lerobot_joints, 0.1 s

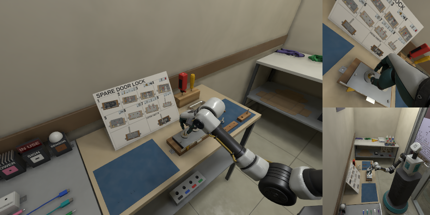R joints 30 2 92 -6 -81 12, 588 -268 888, 4 0 -100, 97 -24 4, 9, tips 15 29 124, 15 64 125, 7 43 73, -10 40 64, -22 39 59. Torso joints 338. Base. Camera 320 224 1452, 52 -60 -61, -77 -64 -3
{"j1.pos": 29.7, "j2.pos": 2.3, "j3.pos": 91.7, "j4.pos": -6.2, "j5.pos": -80.7, "j6.pos": 12.3, "grip.pos": 10, "thumb_x.pos": 15.2, "thumb_y.pos": 29.4, "thumb_z.pos": 124.0, "index_x.pos": 15.1, "index_y.pos": 64.5, "index_z.pos": 125.4, "middle_x.pos": 6.5, "middle_y.pos": 43.3, "middle_z.pos": 73.5, "ring_x.pos": -9.7, "ring_y.pos": 40.4, "ring_z.pos": 64.0, "little_x.pos": -21.6, "little_y.pos": 39.2, "little_z.pos": 59.0, "t1.pos": 337.8, "forward.pos": 0.0, "left.pos": 0.0, "turn_left.pos": 0.0}

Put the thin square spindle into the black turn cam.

{"j1.pos": 30.9, "j2.pos": 2.3, "j3.pos": 93.2, "j4.pos": -6.1, "j5.pos": -83.3, "j6.pos": 12.0, "grip.pos": 10, "thumb_x.pos": 15.1, "thumb_y.pos": 29.5, "thumb_z.pos": 123.9, "index_x.pos": 15.5, "index_y.pos": 65.0, "index_z.pos": 125.2, "middle_x.pos": 5.8, "middle_y.pos": 43.5, "middle_z.pos": 73.2, "ring_x.pos": -9.7, "ring_y.pos": 40.4, "ring_z.pos": 66.0, "little_x.pos": -21.5, "little_y.pos": 39.3, "little_z.pos": 59.0, "t1.pos": 337.8, "forward.pos": 0.0, "left.pos": 0.0, "turn_left.pos": 0.0}
